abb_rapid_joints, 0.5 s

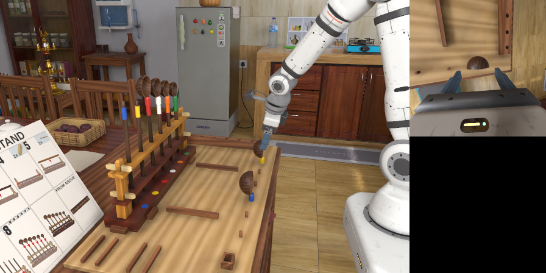R joints 40 12 129 -20 19 -19, 395 -316 113, 19 -31 -93, -8 -95 30, 78. Torso joints 433. Base. Camera 393 785 542, 17 -92 -36, -98 -18 -1
MoveAbsJ [40.1,12.3,129.1,-20.5,19.3,-19.2], vmax, fine, tool0;
g_MoveTo 78.3;
Set_torso [433.2];
Set_base [0.0,0.0,0.0];

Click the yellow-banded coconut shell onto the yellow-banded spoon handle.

MoveAbsJ [39.0,18.9,125.5,-28.4,21.3,-10.8], vmax, fine, tool0;
Set_base [0.2,0.0,0.0];
